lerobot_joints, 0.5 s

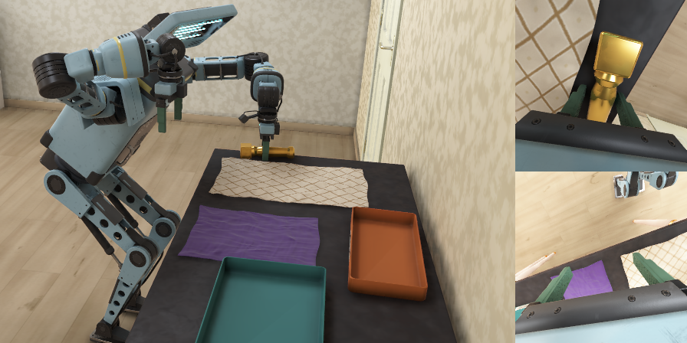R joints 46 119 19 121 131 -99 36, 336 -379 244, 0 0 -100, 0 100 0, 110. L joints 132 20 -97 94 96 -84 90, 521 50 14, 0 0 -100, -28 96 -1, 54. Torso joints 278. Base. Camera 952 -1958 827, -20 90 -39, 97 24 5
{"right_j1.pos": 46.3, "right_j2.pos": 119.0, "right_j3.pos": 19.1, "right_j4.pos": 120.9, "right_j5.pos": 130.9, "right_j6.pos": -98.9, "right_j7.pos": 36.3, "right_grip.pos": 100, "left_j1.pos": 131.9, "left_j2.pos": 19.7, "left_j3.pos": -97.2, "left_j4.pos": 94.3, "left_j5.pos": 95.9, "left_j6.pos": -84.4, "left_j7.pos": 90.0, "left_grip.pos": 49, "t1.pos": 277.6, "forward.pos": 0.0, "left.pos": 0.0, "turn_left.pos": 0.0}

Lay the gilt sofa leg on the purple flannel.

{"right_j1.pos": 47.2, "right_j2.pos": 118.0, "right_j3.pos": 18.6, "right_j4.pos": 121.4, "right_j5.pos": 130.4, "right_j6.pos": -99.6, "right_j7.pos": 35.4, "right_grip.pos": 64, "left_j1.pos": 132.1, "left_j2.pos": 19.7, "left_j3.pos": -96.9, "left_j4.pos": 94.3, "left_j5.pos": 96.1, "left_j6.pos": -84.7, "left_j7.pos": 90.0, "left_grip.pos": 11, "t1.pos": 277.7, "forward.pos": 0.0, "left.pos": 0.0, "turn_left.pos": 0.0}
